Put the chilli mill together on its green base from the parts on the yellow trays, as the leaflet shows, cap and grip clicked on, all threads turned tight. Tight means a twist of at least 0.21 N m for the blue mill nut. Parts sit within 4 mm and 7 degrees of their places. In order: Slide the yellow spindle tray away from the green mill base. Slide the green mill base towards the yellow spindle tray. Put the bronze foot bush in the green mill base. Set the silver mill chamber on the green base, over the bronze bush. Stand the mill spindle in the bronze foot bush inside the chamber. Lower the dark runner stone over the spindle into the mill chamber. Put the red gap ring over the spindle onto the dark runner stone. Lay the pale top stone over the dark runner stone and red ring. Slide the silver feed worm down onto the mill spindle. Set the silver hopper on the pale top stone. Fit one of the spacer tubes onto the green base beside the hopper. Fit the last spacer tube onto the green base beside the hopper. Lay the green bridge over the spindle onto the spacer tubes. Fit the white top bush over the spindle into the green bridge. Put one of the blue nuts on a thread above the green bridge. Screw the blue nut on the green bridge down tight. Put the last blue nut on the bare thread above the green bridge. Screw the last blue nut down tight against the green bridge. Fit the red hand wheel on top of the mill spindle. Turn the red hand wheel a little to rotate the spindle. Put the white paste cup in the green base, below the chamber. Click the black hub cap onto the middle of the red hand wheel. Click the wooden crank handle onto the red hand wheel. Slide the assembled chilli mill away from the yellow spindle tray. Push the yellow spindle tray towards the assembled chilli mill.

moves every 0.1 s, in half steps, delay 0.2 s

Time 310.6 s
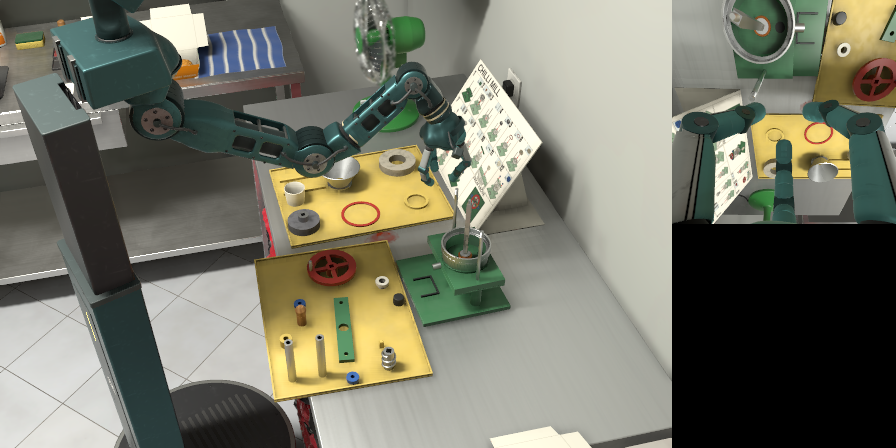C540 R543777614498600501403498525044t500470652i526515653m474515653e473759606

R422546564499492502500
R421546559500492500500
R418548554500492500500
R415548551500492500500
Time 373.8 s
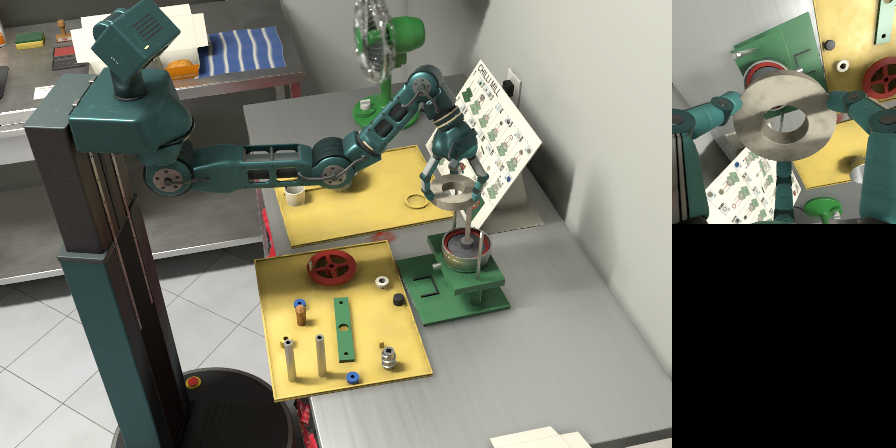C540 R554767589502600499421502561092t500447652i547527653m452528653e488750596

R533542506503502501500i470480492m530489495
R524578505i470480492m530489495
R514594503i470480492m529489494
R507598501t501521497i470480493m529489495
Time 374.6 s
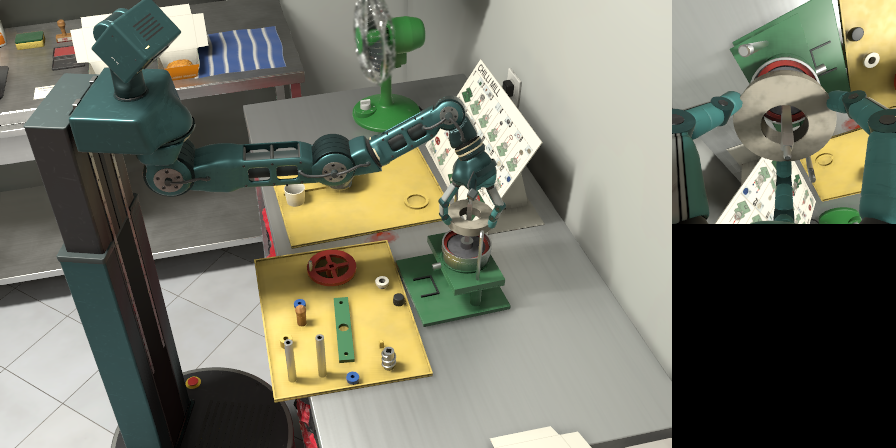C540 R563792590500600500422500563092t500447652i547527653m452528653e487759596

R500520500i470480492m529489495
Ri470480492m529489495
Ri470480492m529489495
Ri470480492m529489495
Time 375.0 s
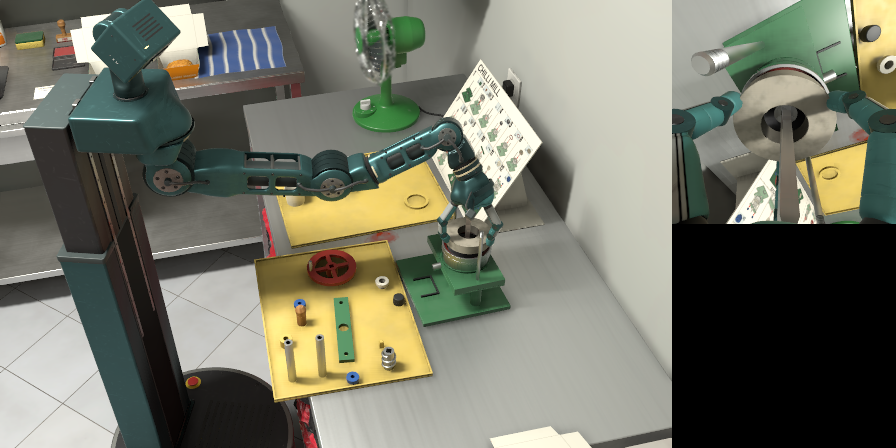C540 R563801591500600500422500563092t500447652i547527653m452528653e487764596

Ri470480492m529489495
Rt501521496i470480492m529489495
R498498501t501521496i470480492m529489495
R499500503i470480492m529489495
Rt501521497i470480492m529490495
R500498500t501521497i470480492m529490495
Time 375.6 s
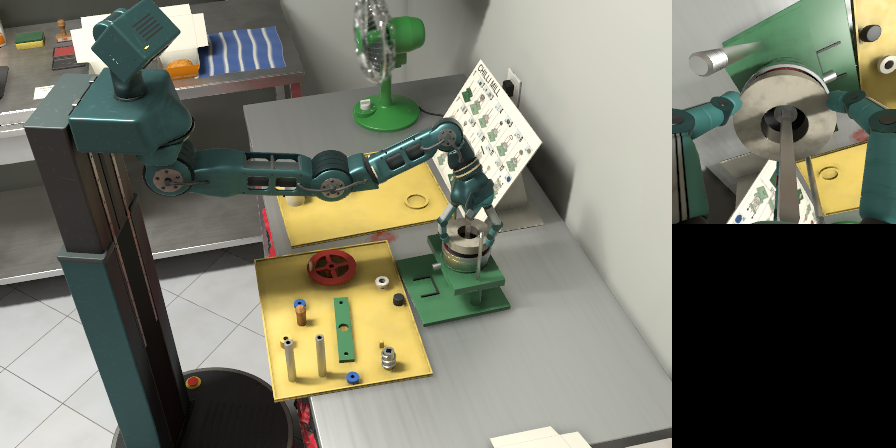C540 R563801591500600500422500563092t500447652i547527653m452528653e487764596

Rt501521497i470480492m529490495
Rt501521497i470480492m529490495
R498498501t501517498i476483495m523491497
Rt500507500i490494500m509497500
Rt500499500i501500500m499500500
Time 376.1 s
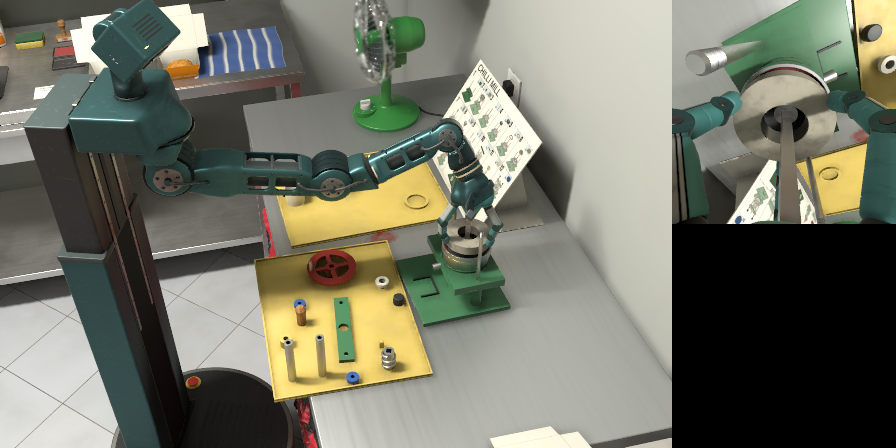C540 R563801591500600500422500563092t500447652i547527653m452528653e487764596

Rt500499500
Rt500498500i501501500m499501500
Rt500496500i502501500m498501500
Rt500491500i507504500m493504500
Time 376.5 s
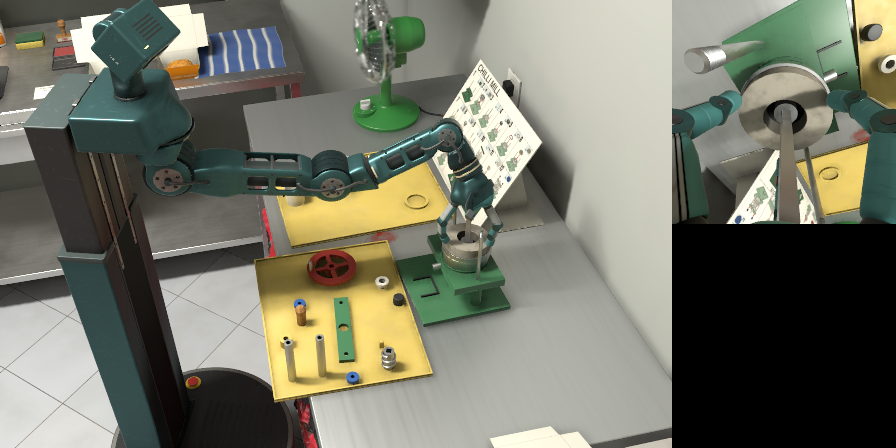C540 R563801591500600500422500563095t500445652i548528653m451528653e487764596

Rt500491500i508504500
Rt500494500
hold
hold
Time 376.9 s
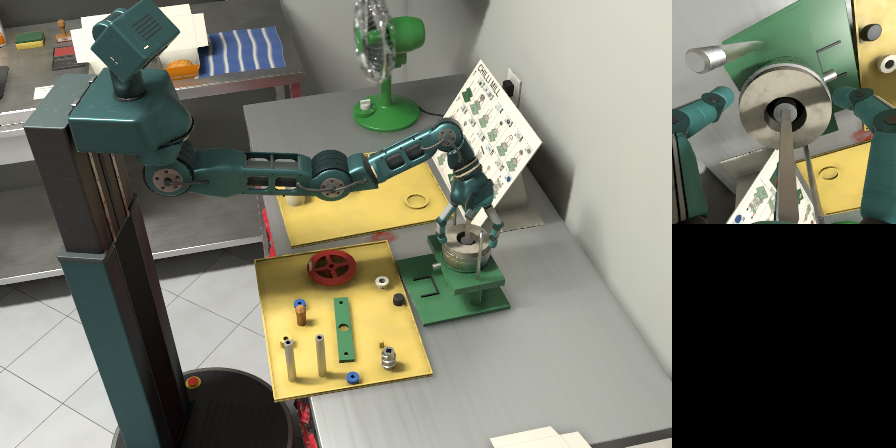C540 R563801591500600500422500563112t500436652i555532653m444532653e487764596

hold
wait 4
R500494500e500496500
R500482500e500484500
R500466500e499468498
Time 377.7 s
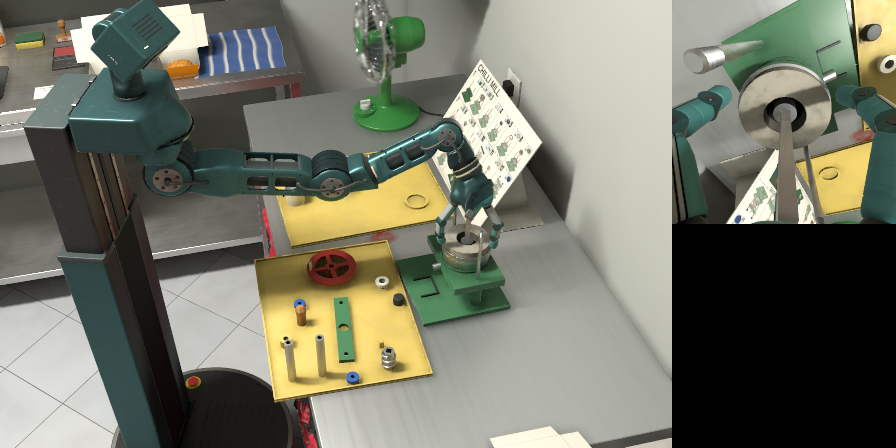C540 R563801591500600500422500563113t500435652i556532653m444532653e487764596

R500454500e500456500
R500450500e500454500
R500458500e500460500
R500464500e500466500
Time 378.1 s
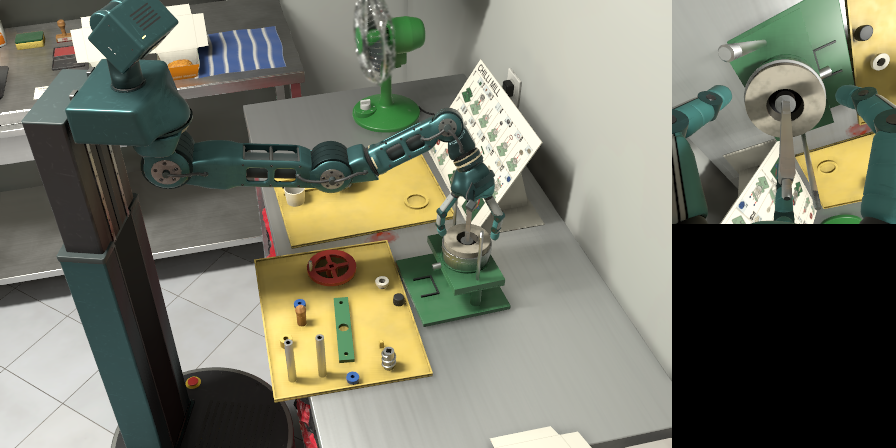C540 R563792591500600500422500563113t500435652i556532653m444532653e487756596

R500468500e498468501
R500464500e500464500
R500462500e498462501
R500460500e498460501
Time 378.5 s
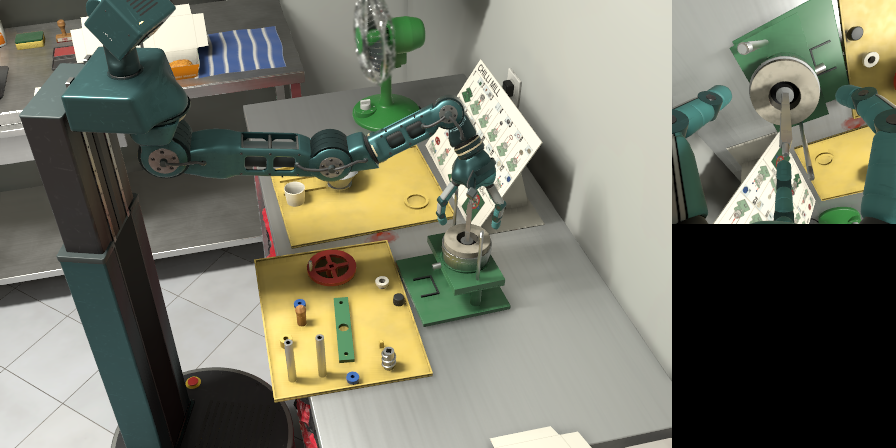C540 R563785591500600500422500563113t500435652i556532653m444532653e487749596

R500460500e500460500
R500462500e499462498
R500460500e500462500
R500464500e499464498
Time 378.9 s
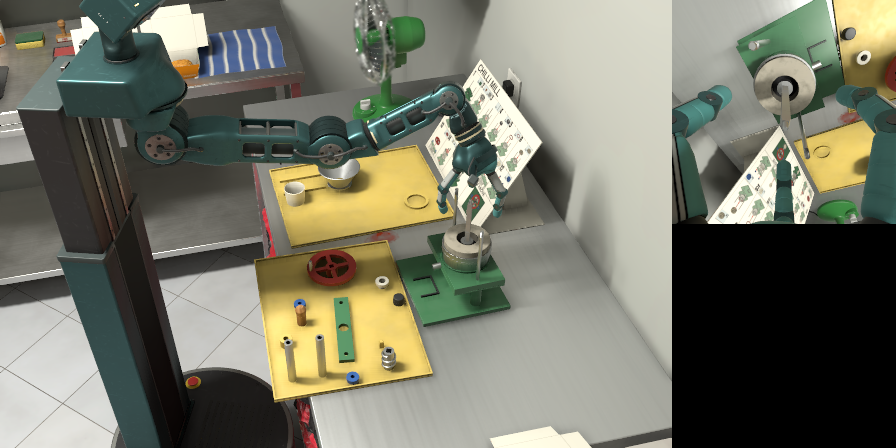C540 R563777591500600500422500563113t500435652i556532653m444532653e487740596

R500464500e497464499
R500462500e497462499
R500464500e498464501
R500476500e497472499
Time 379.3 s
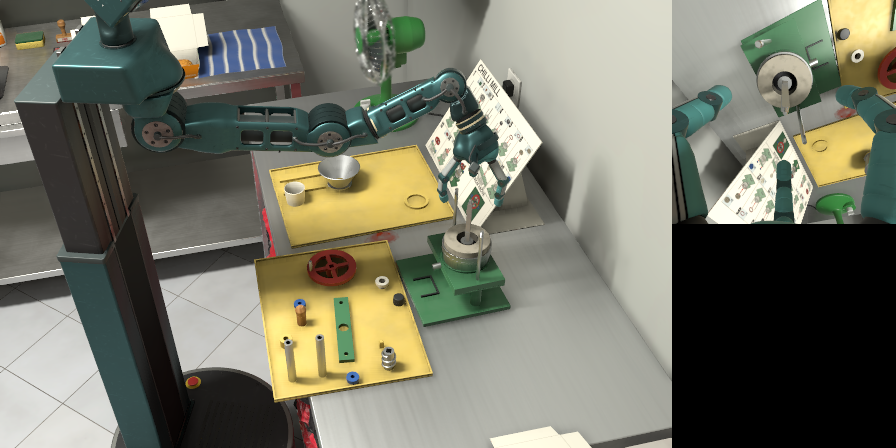C540 R563769591500600500422500563113t500435652i556532653m444532653e487733596

hold
hold
hold
hold
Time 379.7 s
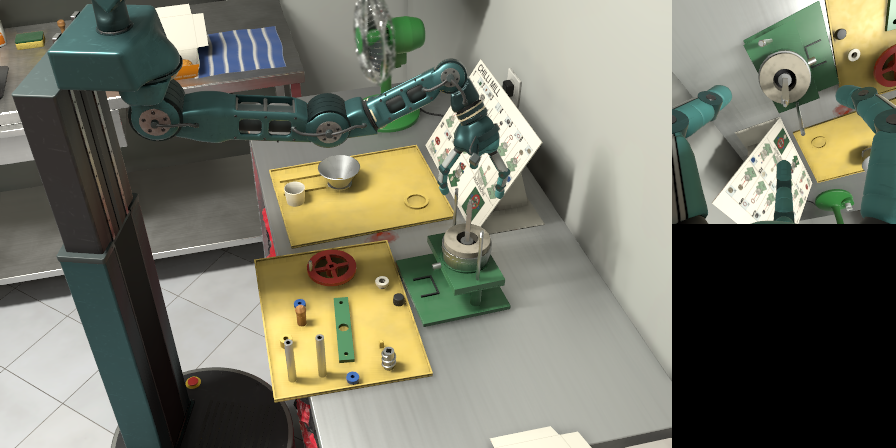C540 R563766591500600500422500563113t500435652i556532653m444532653e487729596

hold
R481508486500506500500t500506500i498499500m503498500
R462518470500514500500t500512500i493496500m508496500
R440532453500524500500t500513500i491495500m510494500
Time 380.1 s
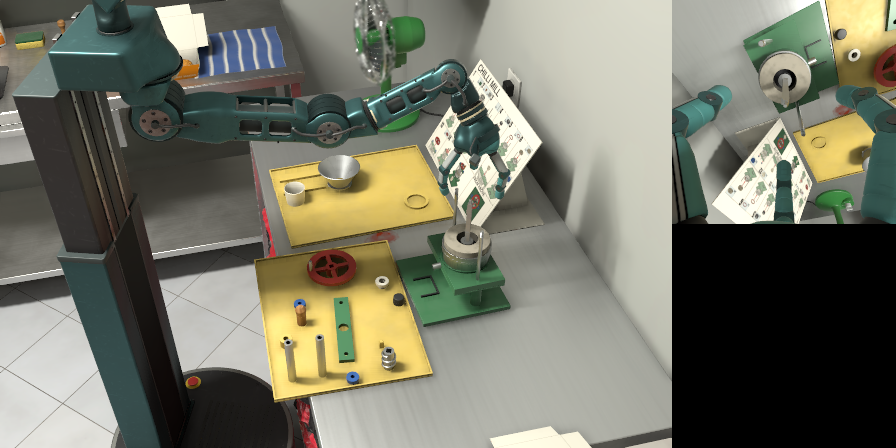C540 R562766590500600500423500564112t500436652i556532653m444532653e486731596

R428536445500530500500t500508500i491495500m510494500
R419544440501534502500i490494500m510494500
R419544440501536502500t500502500i490494500m510494500
R424546440499536503500t500504500i490494500m510494500
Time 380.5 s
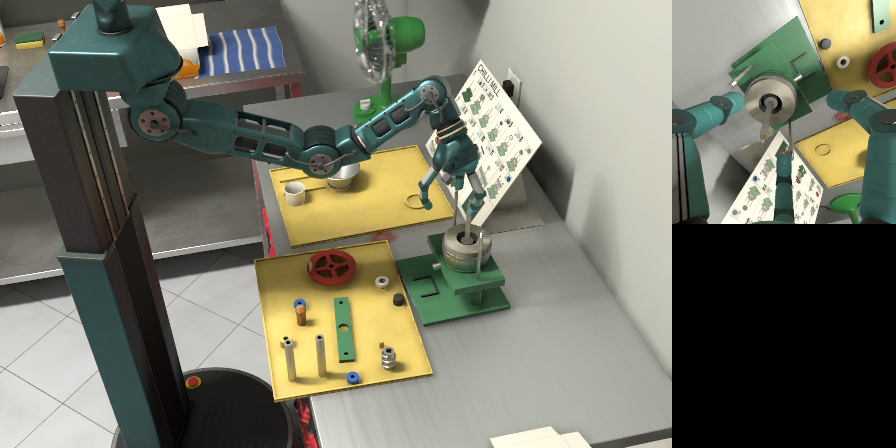C540 R548774580501600500437500578087t500448652i545526653m456525653e480750591

R429548443499536503500t500509500i490494500m510494500
R434548445499536503500t500512500i489494500m511494500
R439548447501536502500t500512500i494497500m505497500
R446546448501536502500t500512500i495497500m505497500
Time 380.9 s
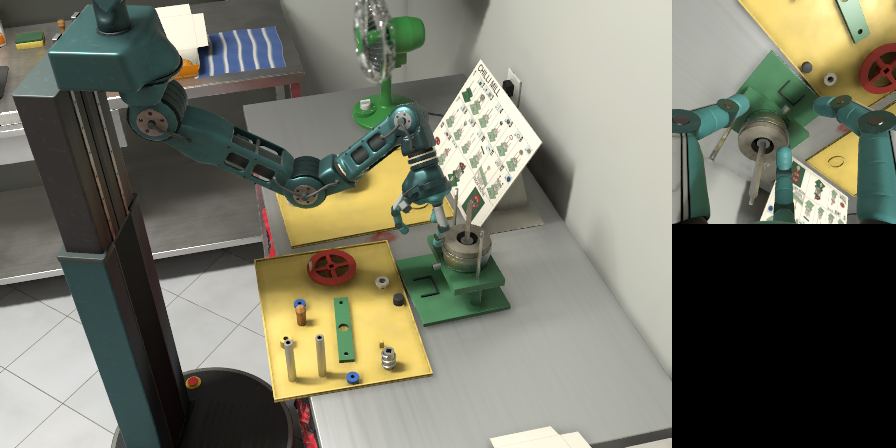C540 R533783568501600500459500591062t500457653i533519653m468518653e472764586

R451546449498538501500t500503499i495497498m505497498
R456546451498536501500t500508497i485491495m515492495
R461548451501536502500t500502499i498499499m502499499
R469546450501536502500t500509498i492495497m508495497
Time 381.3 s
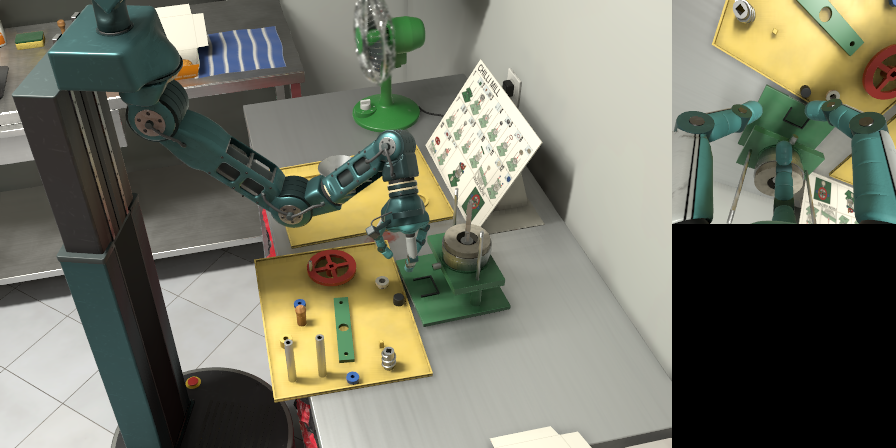C540 R523793558501600500484500599043t500467651i525514651m476514651e465772581

R475546450498536501500t500499502i506504503m493504503
R479546448498536501500i505503502
R482546447500536500500
R488546444500536500500
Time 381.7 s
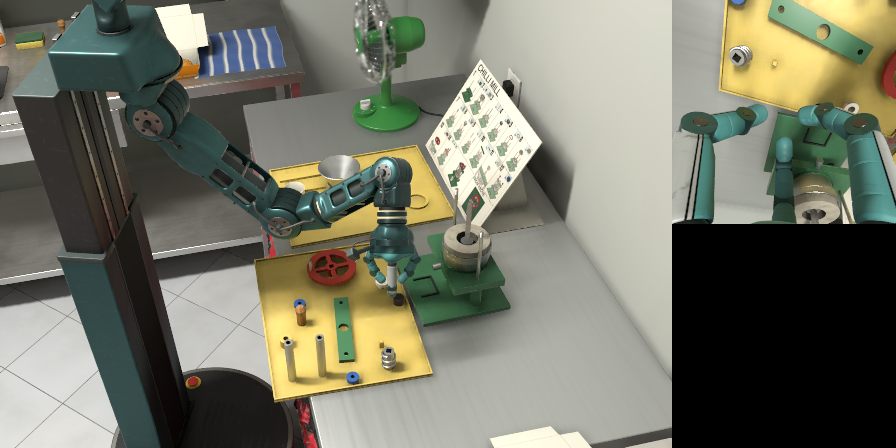C540 R517803547500600500510500600041t500470652i524514652m476514652e461775576

R494548442500536500500
R498546438500536500500
R501544439500534500500
R502544452500528500500
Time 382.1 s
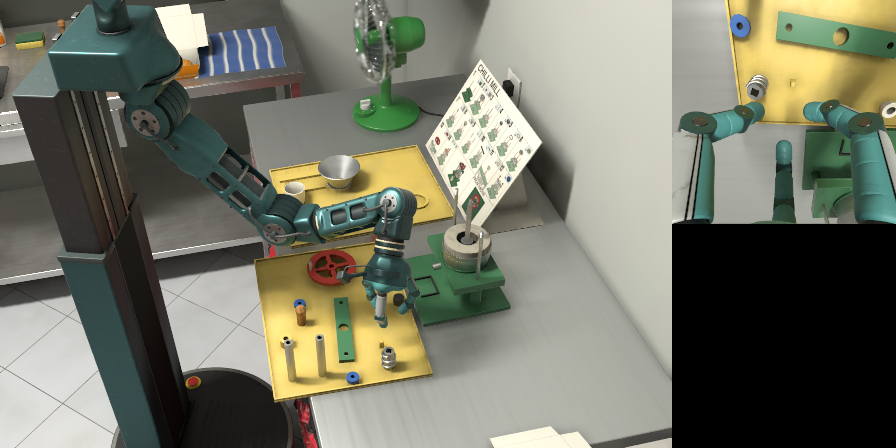C540 R515812535500600500535500594046t500469653i527516652m473515653e461774570

R503540466499518498500
R501524482
R500508496498504501500
hold
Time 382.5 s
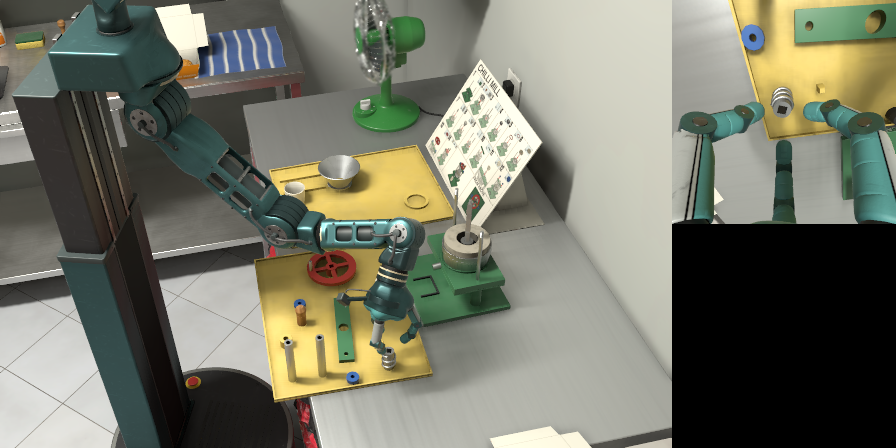C540 R516820527500600501548499588046t500469653i527516652m473516653e463771566

R501498502500500500500
hold
hold
R500516500
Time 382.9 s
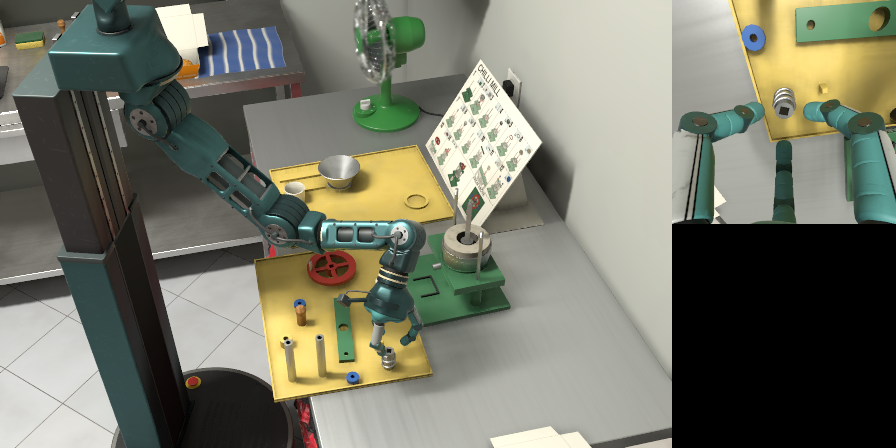C540 R516820528500600500549500587046t500469653i527516652m473516653e463770566

R500532500
R498540501
R500536500
R499534498
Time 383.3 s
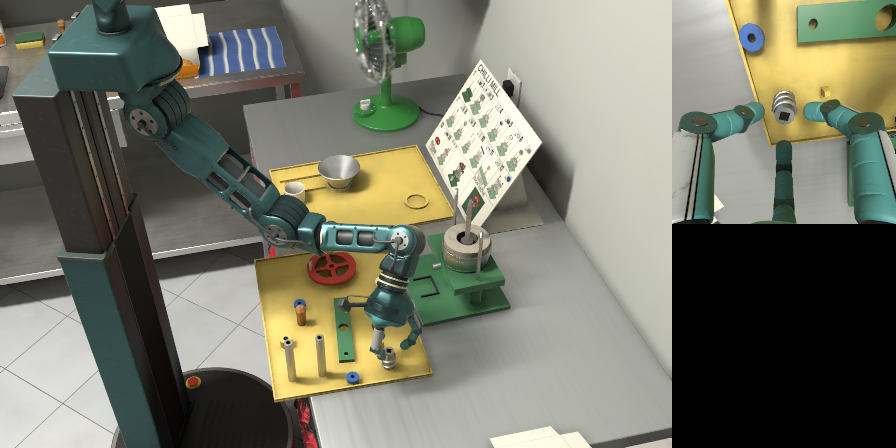C540 R516825528500600500549500587046t500469653i527516652m473516653e463771566

R499530498
R500520500
hold
hold
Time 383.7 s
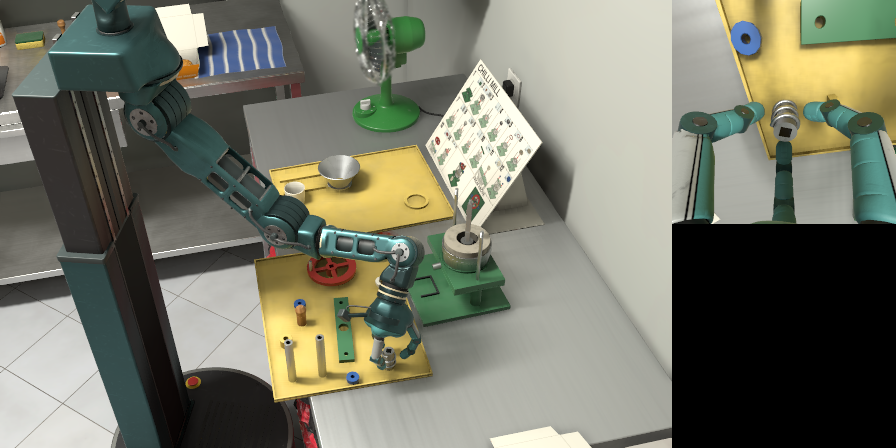C540 R516832527500600500549500587046t500469653i527516652m473516653e463771566

Rt500503500i498499500m503498500
Rt500505500i496498500m505497500
Rt500505500
Rt500505500i496498500m505497500
Rt500505500i496498500m505497500
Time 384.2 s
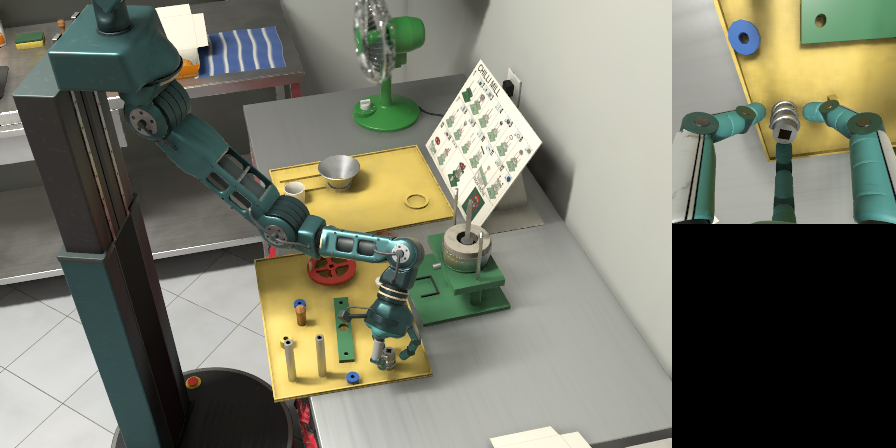C540 R516832528500600500549500587039t500472653i525514652m476514653e463771566

Rt500505500i496498500m505497500
Rt500505500i496498500m505497500
Rt500505500i496498500m501499500
Rt500503499i496498499m505497498
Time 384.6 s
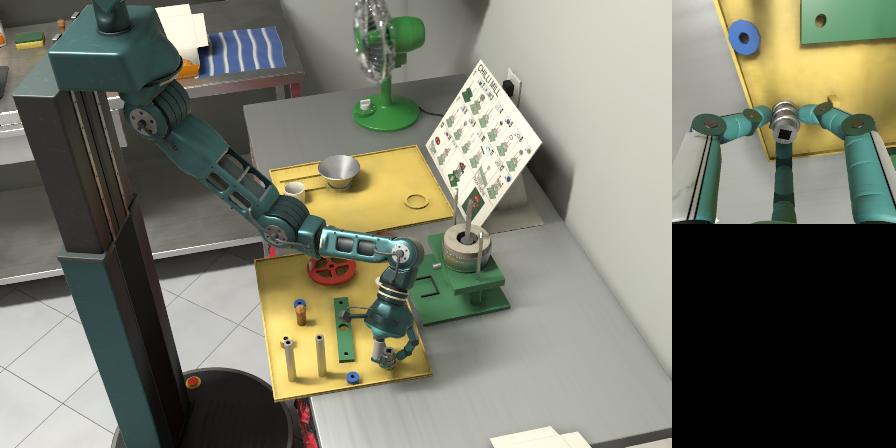C540 R516832528500600500549500587028t500478653i521512653m481511653e463771566

Rt500507496i490494495m511494494
Rt500512493i484491491m517490490
Rt500513493i484491491m517490490
Rt500513494
Rt500512495m516491492
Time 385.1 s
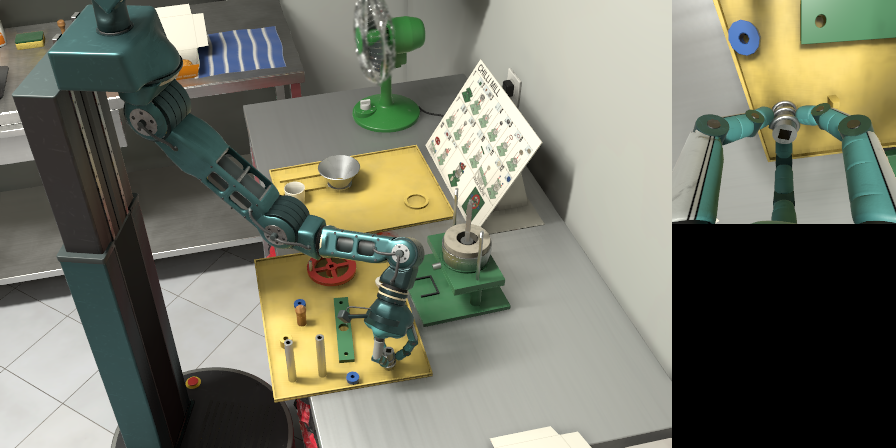C540 R516832528500600500549500587025t500480652i519511652m483510652e463771566

hold
hold
R500476500
R503452503500498500500
R516436513500488500500
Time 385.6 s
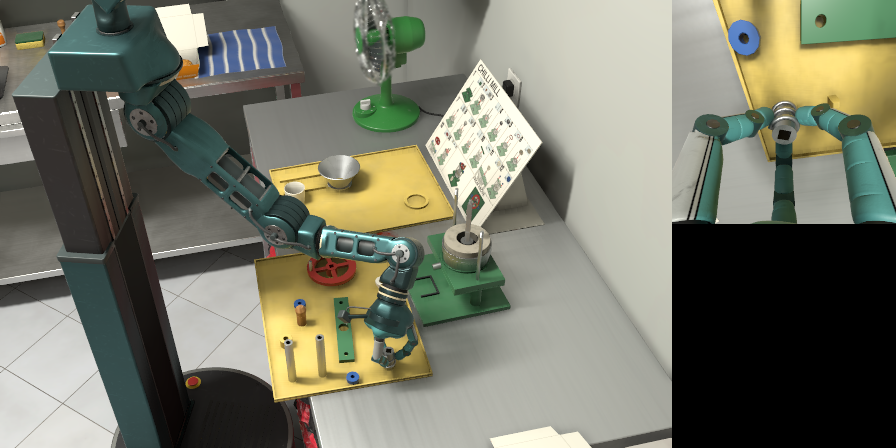C540 R516830528500600500549500587025t500480652i519511652m483510652e462771566

R529434523500478500500
R540436535500470500500
R547442541500466500500
R551444544500464500500
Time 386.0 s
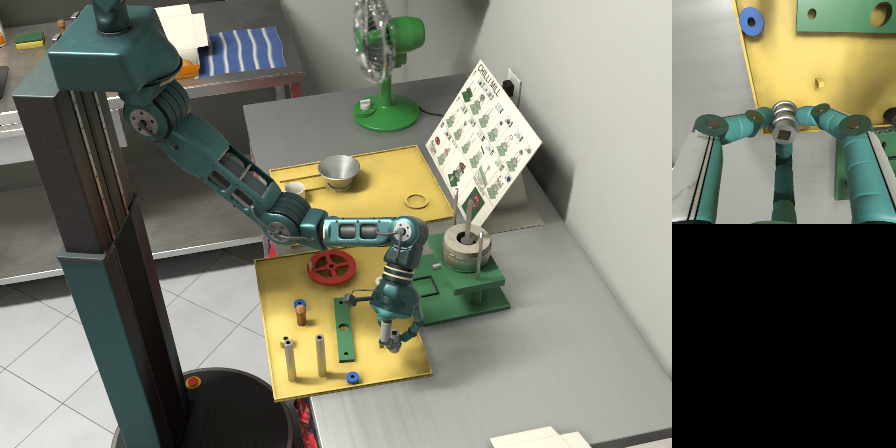C540 R521817532500600500537500593025t500480652i519511652m483510652e465769568

R549446545500464500500
R548446548500464500500
R546446550500464500500
R545444553500464500500
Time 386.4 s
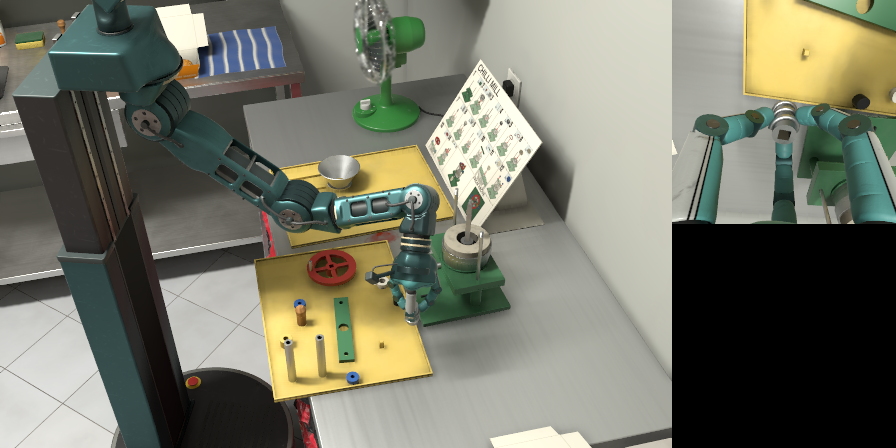C540 R531806541500600500512500599025t500480652i519511652m483510652e471764573

R544444553502464499500
R544444553502462499500
R544444553500464500500
R541444557500464500500
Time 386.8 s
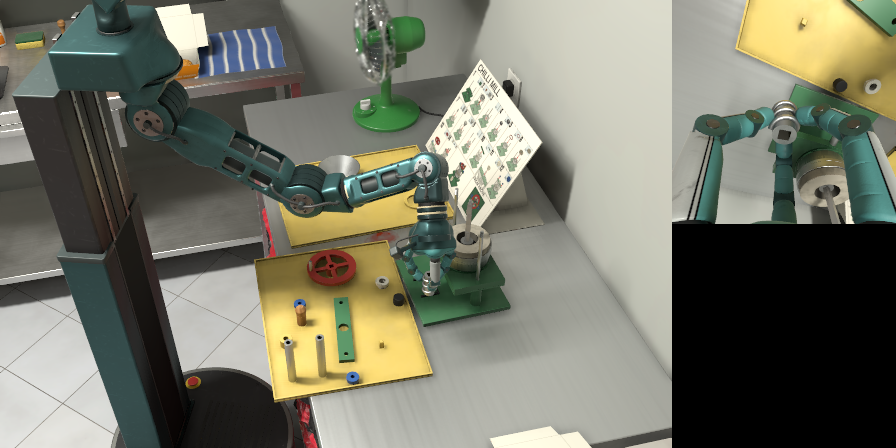C540 R540794552500600501485499599025t500480652i519511652m483510652e476757578

R540446561501464497500
R538446562501464497500
R538444562500464500500
R537444563500464500500
